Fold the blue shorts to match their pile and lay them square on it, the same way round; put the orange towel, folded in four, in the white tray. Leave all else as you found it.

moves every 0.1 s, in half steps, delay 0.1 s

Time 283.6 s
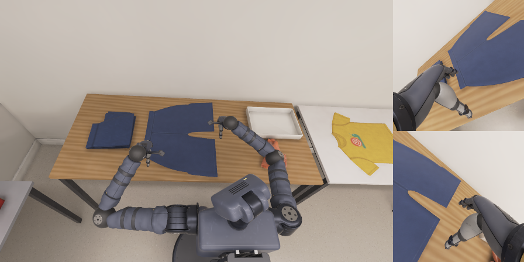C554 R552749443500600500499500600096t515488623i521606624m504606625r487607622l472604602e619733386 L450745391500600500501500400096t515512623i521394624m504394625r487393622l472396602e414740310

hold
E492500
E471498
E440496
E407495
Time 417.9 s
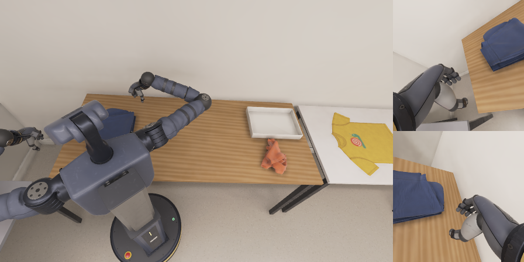C554 R425724478501600500424501565050t515514625i521579626m504580625r487580622l472582609e520694445 L317723390500600500526500403051t515486624i521420626m504420625r487420622l473418609e297689291

hold
hold
L509504519t500496500i500505499m500504500r500504500l500505500
L516508536500502500500t500495500r500505500l500506500
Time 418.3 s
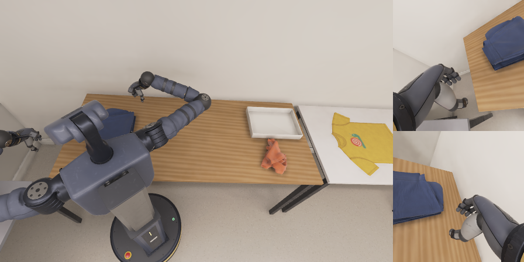C554 R425723478501600500425501566050t515514625i521579626m504580625r487580622l472582609e520694446 L316723389500600500527500404051t515486624i521420626m504420625r487420622l473418609e297689290

L520510547i500505500m500504501r500505500l500506500
L520512547500502500500t500496500i500504500m500504500r500505500l500506500
L521514548t499497500i500504500m500505500r500505500l500506500
L521516548501504502500t499497500i500505500m500505500r500506500l500505500e492500555
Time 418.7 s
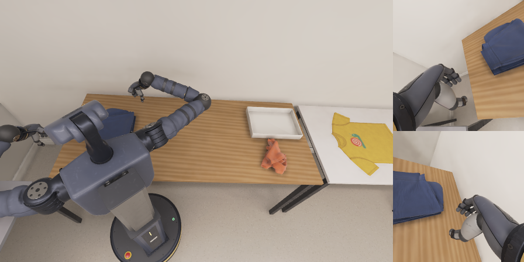C554 R425723478501600500425501566050t515514625i521579626m504580625r487580622l472582609e520694446 L320725398500600499526499403040t516481624i521426625m504425625r487426622l473425609e295691301

L521516551t500497500i500504500m500505500r500506500l500505500
R500500500 L523518554500502500500t500496500i500504500m500505500r500506500l500505500
L526522557500504500500t500496500i500504500m500505500r500506500l500505500
L525524558t500496500i500504500m500505500r500506500l500505500
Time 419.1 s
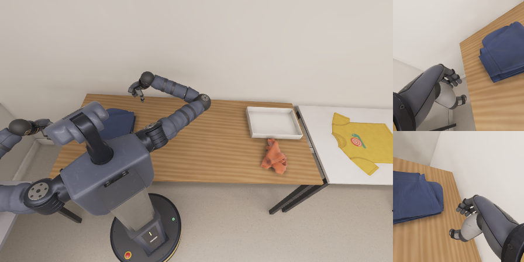C554 R425723478501600500425501566050t515514625i521579626m504580625r487580622l472582609e520695446 L325729409500600500524500403030t515477624i521432625m504432625r487433622l472432609e294691314

L524526561502504499500t500496500i500504500m500505500r500506500l500505500
L526528563502504499500t500496500i500504500m500505500r500506500l500505500
L529530563t500496500i500504500m500505500r500506500l500505500
L530532564501504502500t500496500i500504500m500505500r500506500l500505500
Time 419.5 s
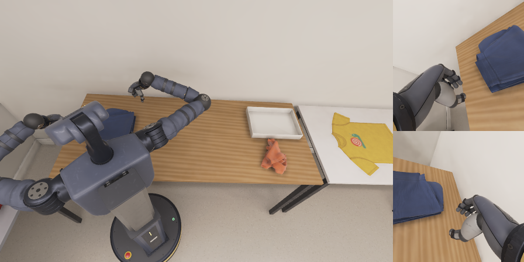C554 R425723478501600500425501566050t515514625i521579626m504580625r487580622l472582609e520695446 L330735422500600500520500402020t515472624i521437625m504438625r487441622l472439609e295695328

L529534563t500496500i500505500m500505500r500506500l500505500e519512564
L526534563500504500500t500495500i500505500m500505500r500505500l500505500
L526534560502504499500t500495500i500505500m500505500
L526536557503504500500t500495500i500505500m500505500
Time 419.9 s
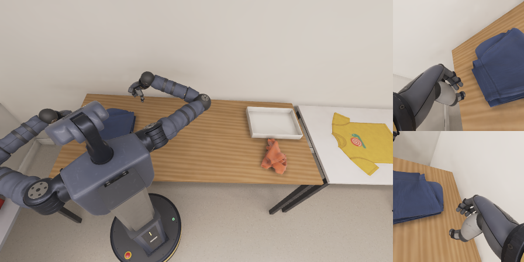C554 R425723478501600500425501566050t515514625i521579626m504580625r487580622l472582609e520695446 L336742436500600499518499402009t515467624i521442625m504444625r487448622l472445609e299698343

L525534555501504502500t500495500i500505500m500504500
L522534552500504500500t500495500i500505500
L521534548t500495500
L521536545501502502500i500502500
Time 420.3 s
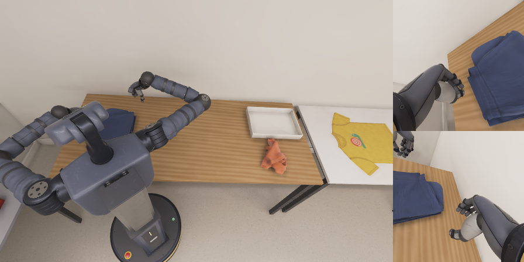C554 R425723478501600500425501566050t515514625i521579626m504580625r487580622l472582609e520695446 L342750449500600499515500401000t515461624i521448626m504449626r487449622l472447609e305702354

L519534542501504502500t501490497i500506498m500503499
L517536538t502482493i499510496m500504498e525512531
L516534536502502499500t501489496i500506498m500502499
L515532535502504499500t501496499i500502499m501500500
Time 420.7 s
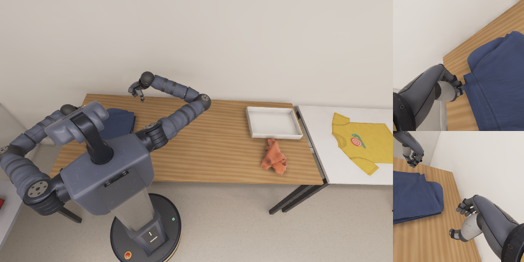C554 R425723478501600500425501566050t515514625i521579626m504580625r487580622l472582609e520695446 L346758458500600500513500401000t515458624i521450625m504451625r487449622l472447609e311706362

L514532531t501499499i500500499m500499500
L512530526501502502500
L509518516
Lt501495499
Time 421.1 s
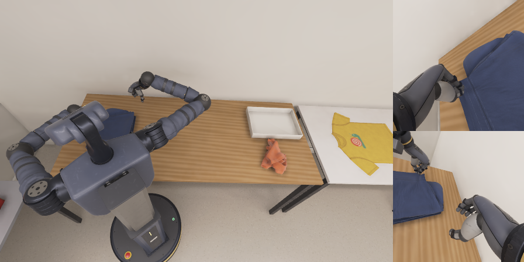C554 R425723478501600500425501566050t515514625i521579626m504580625r487580622l472582609e520695446 L349764464500600500511500401000t514460624i521451625m504451625r487449622l472447609e317709368

L500500500
hold
L498500501t501496498
L500504506i501499500
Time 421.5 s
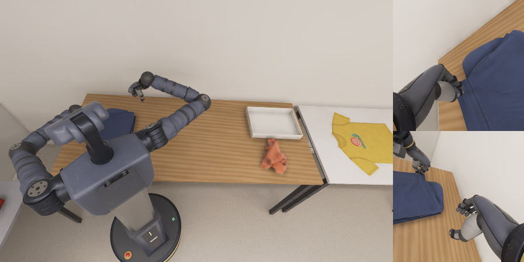C554 R425723478501600500425501566050t515514625i521579626m504580625r487580622l472582609e520695446 L349766466500600500510500401000t514460625i521451625m504450625r487449622l472447609e317710369

L499510508
L499512511
L499512514i500499500
L497514518
